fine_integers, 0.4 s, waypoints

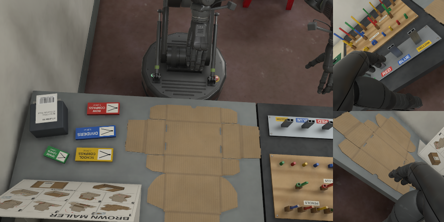R 368 14 912, 1 -1 -100, 100 0 1, 96, tips 15 -12 123, 21 106 124, 4 106 125, -13 107 122, -28 104 102. L 418 460 890, 1 0 -100, -100 0 -1, 92, tips 48 -9 124, 22 -117 119, 4 -115 124, -13 -111 120, -28 -105 102. Base. Camera 1062 -106 1920, -41 1 -91, -4 100 3
36848,1405,91226,22070,22165,-17,9600,1498,-1206,12306,2110,10567,12423,397,10635,12531,-1253,10672,12161,-2815,10439,10221,41756,46031,88984,-22184,22213,-79,9215,4816,-884,12427,2207,-11654,11943,393,-11544,12428,-1276,-11090,12041,-2841,-10488,10191,0,0,0

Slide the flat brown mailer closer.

36861,1207,91228,22200,22198,-39,9600,1492,-1201,12307,2112,10562,12425,393,10631,12533,-1256,10666,12163,-2816,10434,10224,41759,45860,89075,-22217,22246,-23,2787,5755,-10239,7537,2657,-14184,9967,387,-15031,10470,-1716,-14034,10212,-3974,-11992,8832,-6,27,1
